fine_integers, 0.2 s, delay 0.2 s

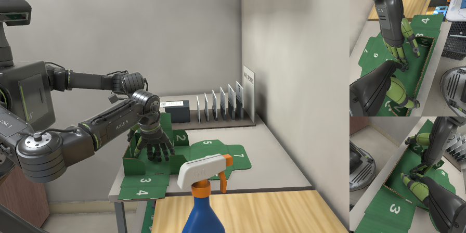R 482 -135 847, -2 -25 -97, 10 96 -26, 34, tips 69 88 86, 32 132 108, 6 141 114, -21 133 109, -47 112 95. L 433 5 858, -32 20 -93, -74 56 38, 95, tips 15 7 123, 23 -102 126, 6 -104 125, -10 -40 66, -21 -39 60. Base. Camera 606 -1010 1272, -4 96 -29, 100 3 -7
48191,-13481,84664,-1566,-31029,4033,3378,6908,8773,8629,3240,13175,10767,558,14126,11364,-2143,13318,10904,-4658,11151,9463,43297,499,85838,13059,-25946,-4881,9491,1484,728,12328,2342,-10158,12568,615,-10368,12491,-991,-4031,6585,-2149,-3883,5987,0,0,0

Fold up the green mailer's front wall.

47931,-13928,83588,-1604,-30654,5070,1888,6900,8707,8666,3232,13180,10762,353,12653,12306,-2142,13313,10909,-4665,11151,9459,43243,573,84095,13028,-25949,-4917,9308,1208,512,12337,2427,-10248,12501,638,-10429,12551,-995,-4063,6649,-2093,-3925,6003,0,-8,-5
